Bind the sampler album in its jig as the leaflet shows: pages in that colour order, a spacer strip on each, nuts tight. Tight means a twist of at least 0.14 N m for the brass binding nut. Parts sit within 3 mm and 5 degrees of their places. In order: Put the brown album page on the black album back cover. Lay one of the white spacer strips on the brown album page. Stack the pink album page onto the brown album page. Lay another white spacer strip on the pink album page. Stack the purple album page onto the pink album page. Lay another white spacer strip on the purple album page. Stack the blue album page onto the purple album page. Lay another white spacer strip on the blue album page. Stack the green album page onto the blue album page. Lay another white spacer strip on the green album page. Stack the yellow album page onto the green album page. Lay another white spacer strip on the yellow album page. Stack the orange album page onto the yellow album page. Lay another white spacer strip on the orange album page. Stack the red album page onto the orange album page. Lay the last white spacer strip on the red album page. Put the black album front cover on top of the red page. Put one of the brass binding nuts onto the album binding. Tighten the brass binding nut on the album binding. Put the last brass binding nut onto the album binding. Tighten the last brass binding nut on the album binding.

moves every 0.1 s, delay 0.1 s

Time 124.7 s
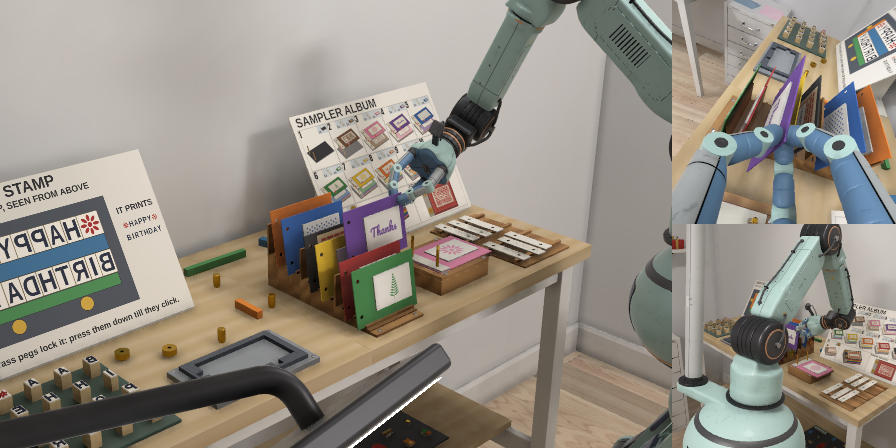C522 R531655685440542432432518571000t500491645i505503645m495502646e604556695

R537496538
R535502535496500496500
R530504531492500491500
R521506523490500488500
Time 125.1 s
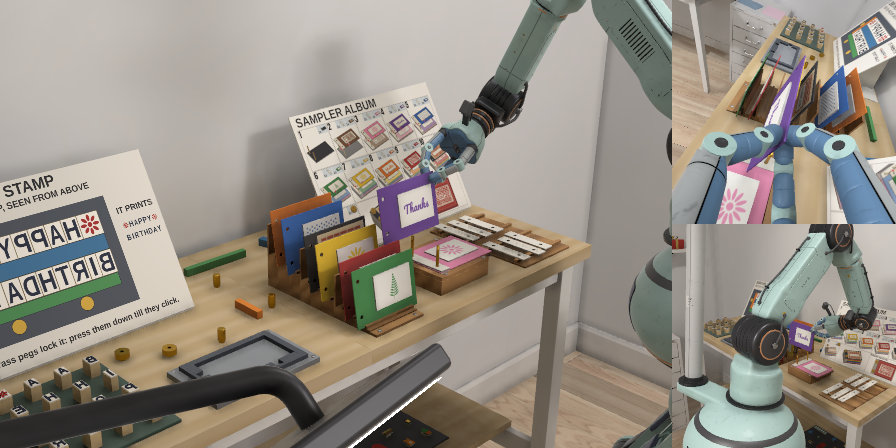C522 R544654699441541431433523571000t500491645i505503645m495502646e611557703

R512507516488500487500
R507507511487501486500
R505507508487501486500
R504507507487501486500
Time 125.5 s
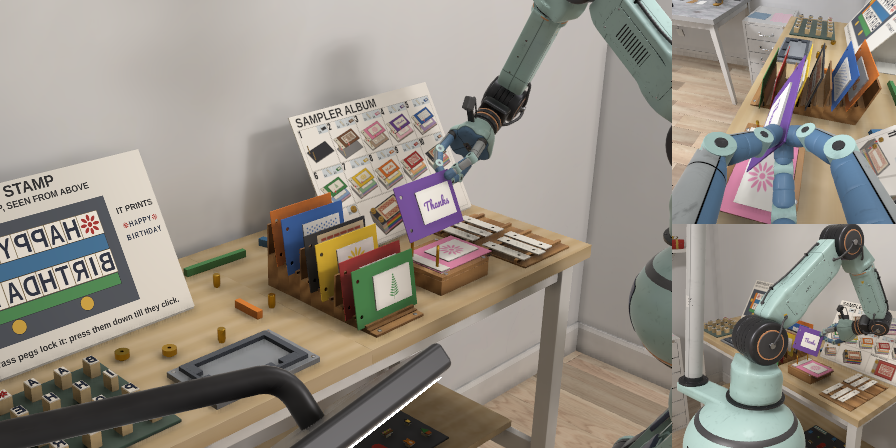C522 R550657706448539424441549565000t500491645i505503645m495502646e610563709

R504508507487501486500
R504509507487501486500
R504509507487501486500
R504510507487501487500
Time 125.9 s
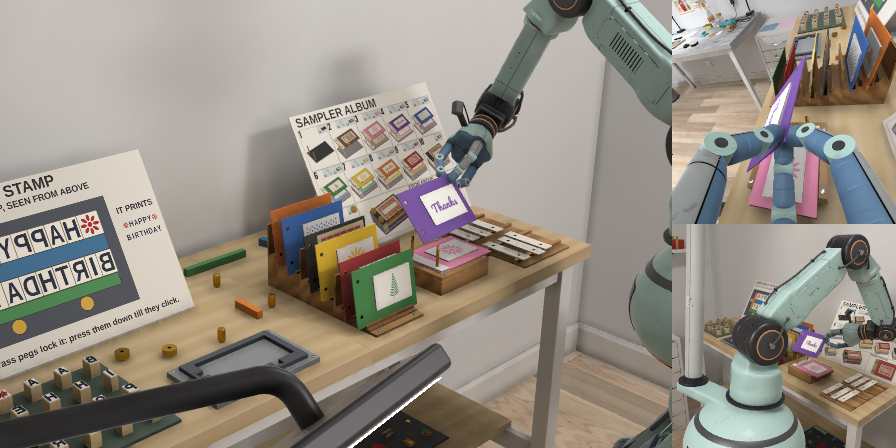C522 R552660708455534417455572553000t500491645i505503645m495502646e608571715

R504511507487501487500
R504512507487501486500
R504512507488501486500
R504513507488501487500
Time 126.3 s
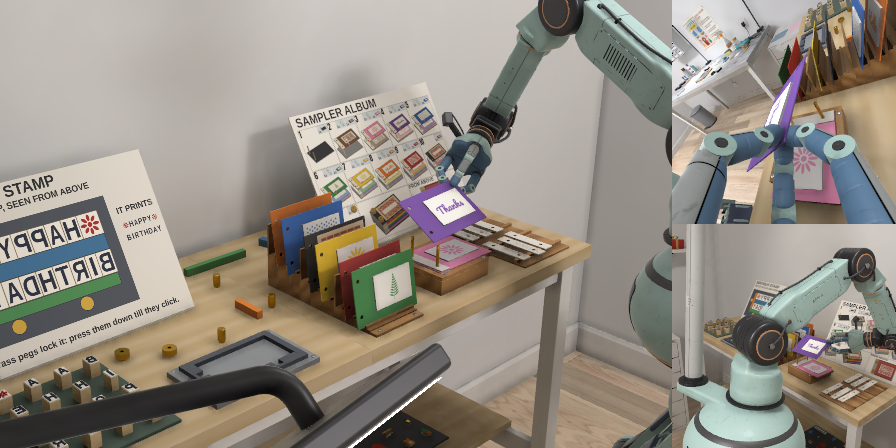C522 R554665711460526412473589538000t500491645i505503645m495503646e606581720

R504514506487501487500
R505514506487502486500
R504514507488502486500
R504513506488501488500
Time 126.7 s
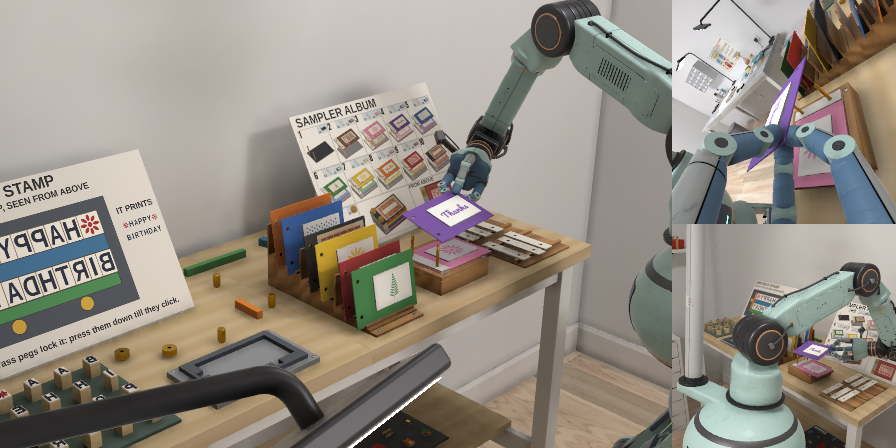C522 R556670714463517409494598520000t500491645i505503645m495503646e605592725

R503511505490501490500
R502507503494501493500
R502504501496500496500
hold
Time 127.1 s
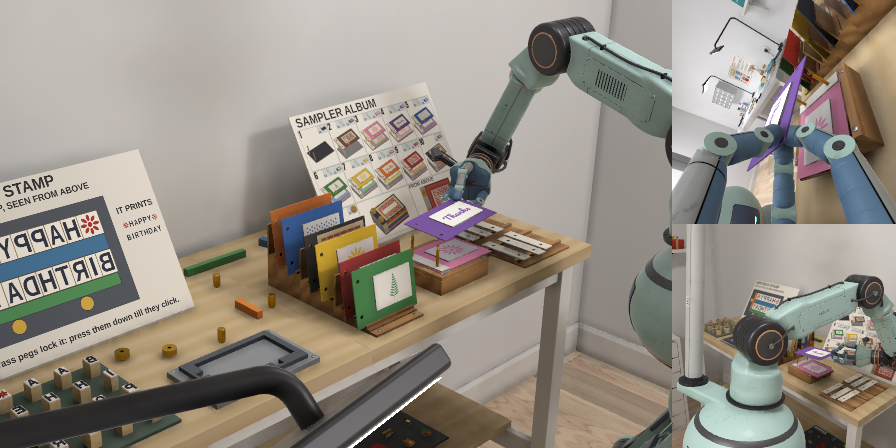C522 R558674716464510407507599507000t500491645i505503645m495503646e605599728

hold
hold
R497503498
R495505497
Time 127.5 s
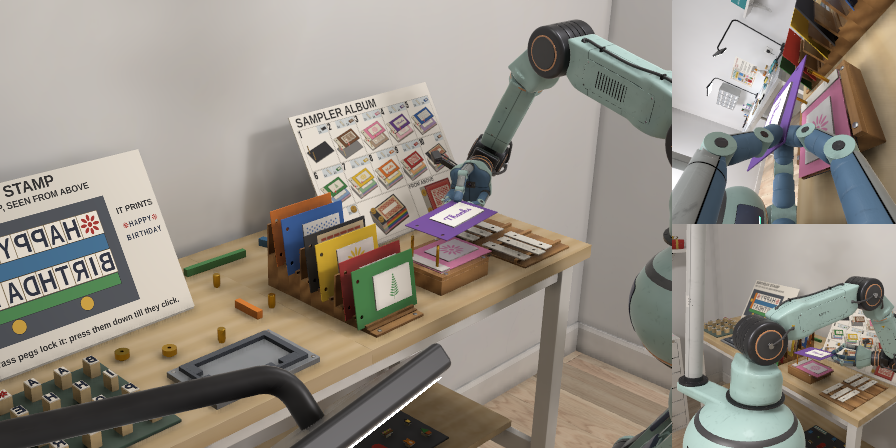C522 R557675716464509407508599507000t500491645i505503645m495503646e605600727

R495507496500500501500
R497507497
R498507498
R499506499
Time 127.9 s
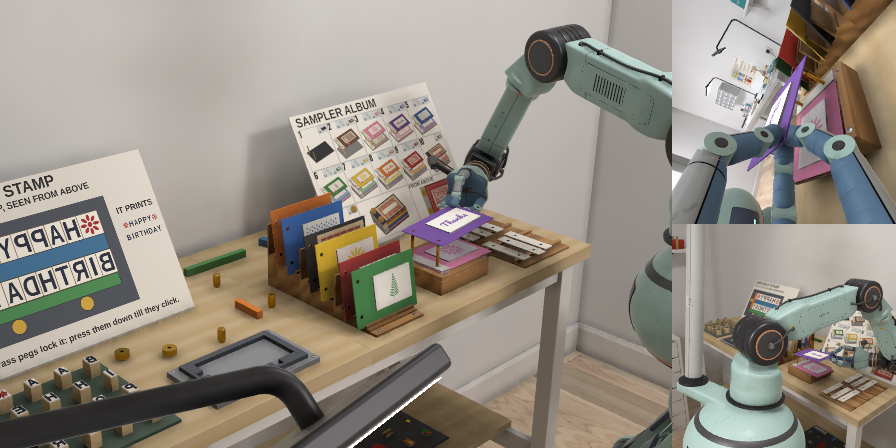C522 R556678714464509407507600507000t500491645i505503645m495503646e603602727

R499507500
R500507500
R500504500
hold
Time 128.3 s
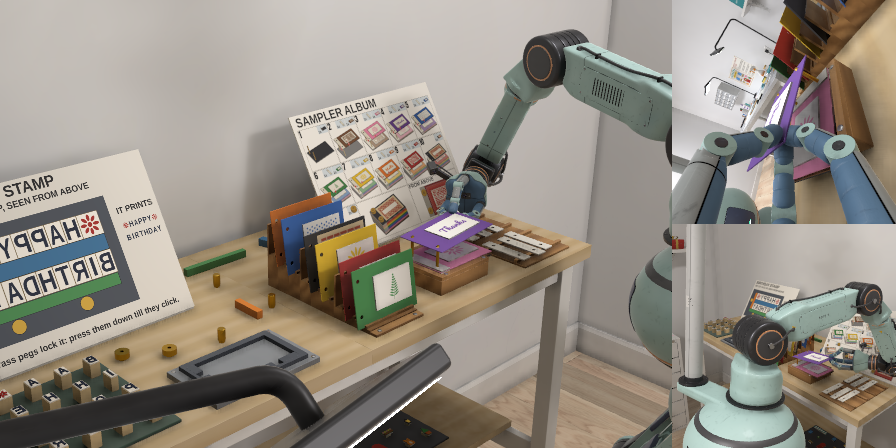C522 R556681714464509407507600507000t500491645i505503645m495503646e603604728

hold
R500507500501500499500
R500513500
R500515499501500499500
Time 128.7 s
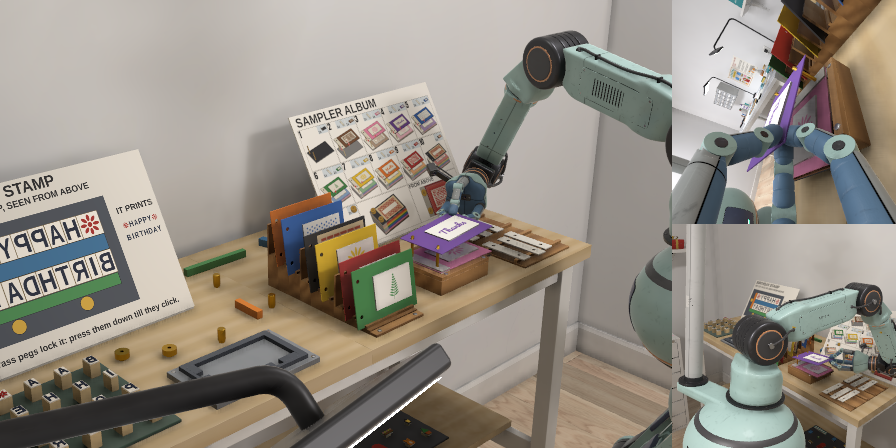C522 R556683714464510407508599507000t500491645i505503645m495503646e603606728

R500515499502500498500t500520487i476486479m526485478
R500509500t500507496i491495494m510494494
R500503500t500499500i501500500m499500500
Rt500497500i502501500m497501500
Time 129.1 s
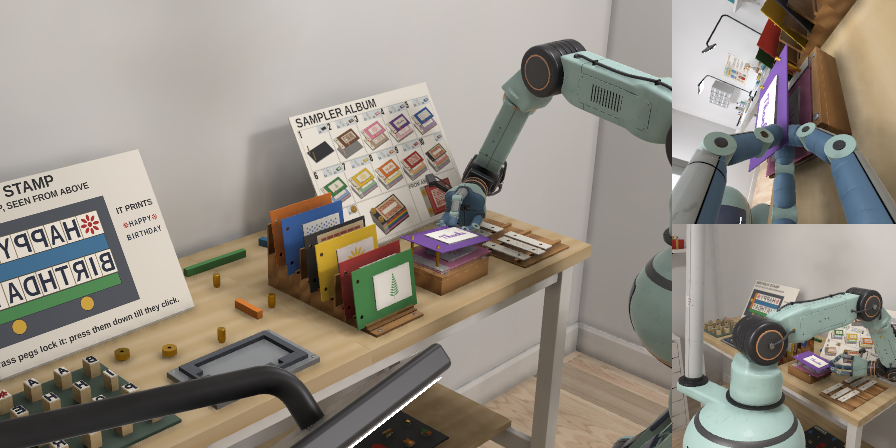C522 R556687714464512407509599509000t500490645i507504646m495504647e603609728

Rt500495500i503502499m496501499
Rt500491501i507504500m490504500
Rt500491501m489505500
Rt500497501i506503501m493504501
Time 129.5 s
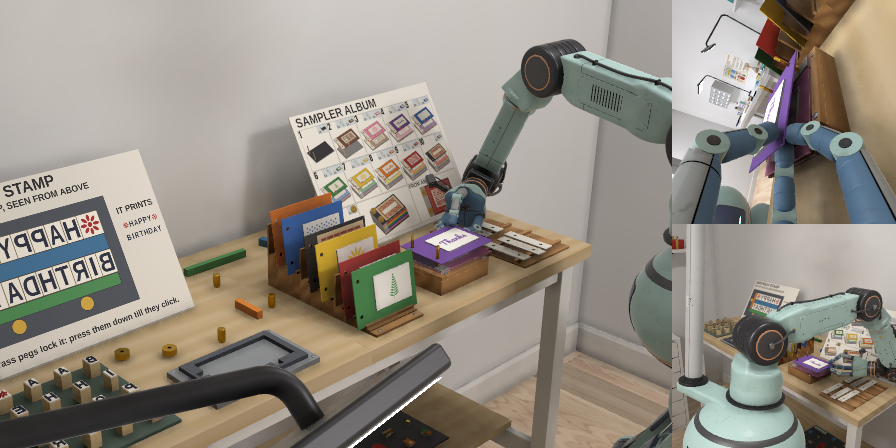C522 R556688714464512407509599509013t500483646i511506645m489507646e602609728

hold
Rt500502500m500500501
Rm501499500
hold
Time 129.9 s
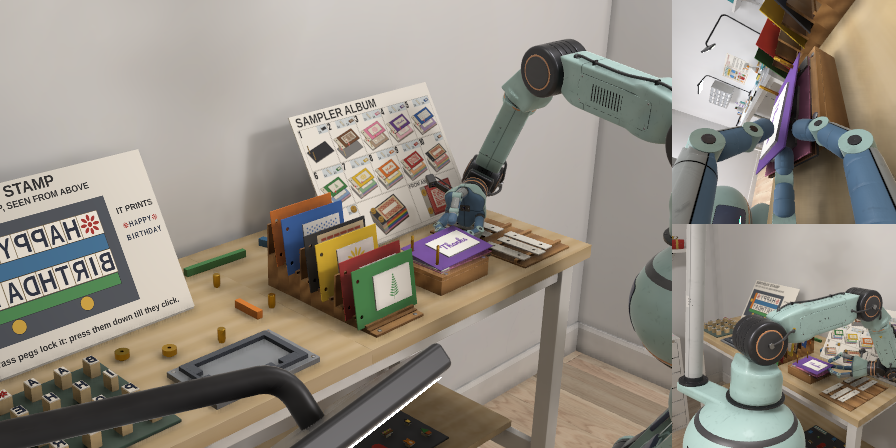C522 R556687714464512407509599509020t500482647i515509646m484509647e602609728

hold
hold
hold
R502500506
